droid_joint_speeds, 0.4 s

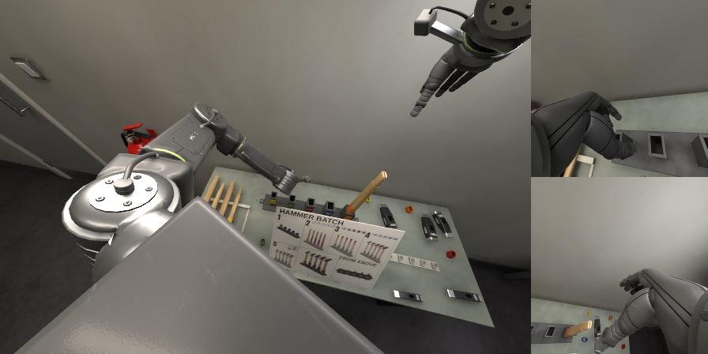R joints 117 16 -96 86 81 -81 71, 569 6 627, 0 0 -100, 100 0 0, 81, tips 13 -10 103, 18 89 104, 3 90 105, -11 90 102, -24 88 86. L joints 68 42 -117 99 30 -70 149, 478 232 169, 12 -21 -97, -51 -85 12, 27, tips 12 -12 105, 12 -67 105, 5 -37 62, -9 -34 55, -18 -33 50. Torso joints 896. Base. Head 39 55. Camera 111 46 835, 44 36 -82, 63 -78 0

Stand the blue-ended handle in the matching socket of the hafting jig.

[0.00, 0.00, 0.00, 0.00, 0.00, 0.00, 0.00, 0.00, 0.000, 0.000, 0.000, 0.000, 0.000, 0.000, 0.000, 0.000, 0.000, 0.000, 0.000, 0.000, 0.000, 0.000, 0.000, -0.11, 0.35, -0.01, -0.09, 0.39, 0.02, 0.03, 0.66, 0.000, 0.000, 0.000, 0.000, 0.000, 0.000, 0.000, 0.000, 0.000, 0.000, 0.000, 0.000, 0.000, 0.000, 0.000, -0.002, 0.000, 0.000, 0.000, 0.00, 0.00]
